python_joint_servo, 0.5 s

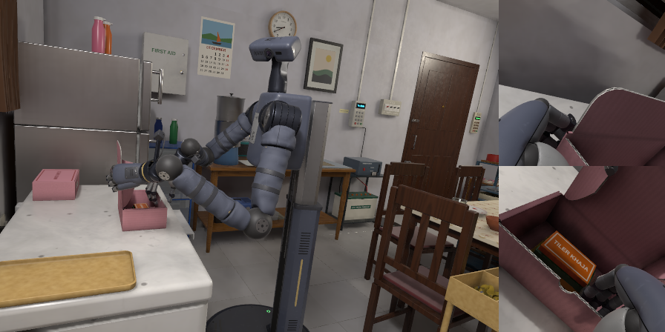R joints 44 16 -70 113 19 -86 52, 445 51 901, 0 -1 -100, 90 43 -1, 38, tips 15 20 124, 21 72 126, 3 74 126, -13 74 122, -27 76 109. L joints 8 15 11 115 54 -65 42, 553 193 1018, 27 -87 -42, -95 -30 1, 41, tips 15 -6 124, 21 -62 126, 4 -62 126, -12 -61 122, -27 -63 109. Torso joints 741. Base. Camera 313 1218 1281, -15 -97 -19, -99 13 10
right.servo_j([0.763, 0.282, -1.221, 1.964, 0.335, -1.508, 0.905])
right.gripper.move(0.038)
right.move_thumb(0.015, 0.020, 0.124)
right.move_index(0.021, 0.072, 0.126)
right.move_middle(0.003, 0.074, 0.126)
right.move_ring(-0.013, 0.074, 0.122)
right.move_little(-0.027, 0.076, 0.109)
left.servo_j([0.135, 0.255, 0.189, 2.004, 0.946, -1.130, 0.729])
left.gripper.move(0.041)
left.move_thumb(0.015, -0.006, 0.124)
left.move_index(0.021, -0.062, 0.126)
left.move_middle(0.004, -0.062, 0.126)
left.move_ring(-0.012, -0.061, 0.122)
left.move_little(-0.027, -0.063, 0.109)
torso.move(0.741)
base.move(0.000, 0.000, 0.000)

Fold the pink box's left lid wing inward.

right.servo_j([0.852, 0.220, -1.107, 2.133, 0.359, -1.677, 0.968])
right.move_thumb(0.015, 0.020, 0.125)
right.move_index(0.021, 0.073, 0.125)
right.move_middle(0.004, 0.074, 0.125)
left.servo_j([0.121, 0.250, 0.189, 2.016, 0.945, -1.115, 0.715])
left.gripper.move(0.000)
left.move_thumb(0.018, -0.040, 0.119)
left.move_index(0.020, -0.046, 0.120)
left.move_middle(0.005, -0.052, 0.122)
left.move_ring(-0.012, -0.053, 0.120)
left.move_little(-0.027, -0.057, 0.109)
